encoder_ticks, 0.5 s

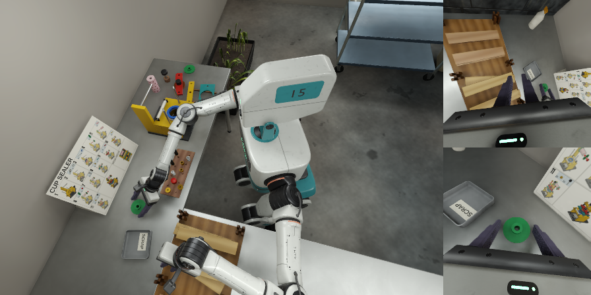R joints 85 0 -111 57 -123 39 -119, 704 63 18, 66 24 -71, 34 -94 0, 90. L joints 130 74 -98 109 -87 90 -85, 484 379 307, 51 0 -86, 75 -50 44, 25. Torso joints 252. Base. Camera 231 449 1209, 1 -46 -89, -98 16 -9
3020,2049,787,2691,650,2490,696,90,3529,2888,929,3287,1057,3075,1079,25,252,0,0,2048

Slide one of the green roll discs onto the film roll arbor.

3020,2049,787,2690,650,2490,696,58,3529,2888,929,3287,1057,3075,1079,25,252,0,0,2048
